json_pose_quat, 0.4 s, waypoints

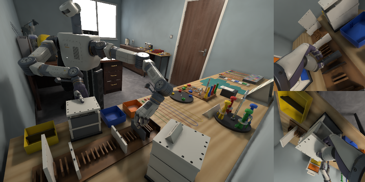R 487 330 939, 65 76 3, 3 2 -100, 5, tips 11 38 124, 22 58 126, 4 58 127, -12 68 122, -28 71 109. L 459 661 877, 0 0 -100, -78 62 0, 17, tips 15 -31 125, 23 -63 125, 6 -63 126, -10 -40 66, -21 -39 59. Base. Camera 956 738 1314, -87 -21 -44, -27 96 8
{"right": {"position": [0.487, 0.330, 0.939], "rotation": [0.672, -0.653, 0.237, -0.256], "gripper": 0.005, "thumb": [0.011, 0.038, 0.124], "index": [0.022, 0.058, 0.126], "middle": [0.004, 0.058, 0.127], "ring": [-0.012, 0.068, 0.122], "little": [-0.028, 0.071, 0.109]}, "left": {"position": [0.459, 0.661, 0.877], "rotation": [0.001, -0.433, 0.901, 0.001], "gripper": 0.017, "thumb": [0.015, -0.031, 0.125], "index": [0.023, -0.063, 0.125], "middle": [0.006, -0.063, 0.126], "ring": [-0.010, -0.040, 0.066], "little": [-0.021, -0.039, 0.059]}, "base": [0.000, 0.000, 0.000]}

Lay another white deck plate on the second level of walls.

{"right": {"position": [0.487, 0.330, 0.929], "gripper": 0.000, "thumb": [0.012, 0.055, 0.118], "index": [0.021, 0.054, 0.125], "middle": [0.005, 0.046, 0.122]}, "left": {"index": [0.023, -0.063, 0.126]}}
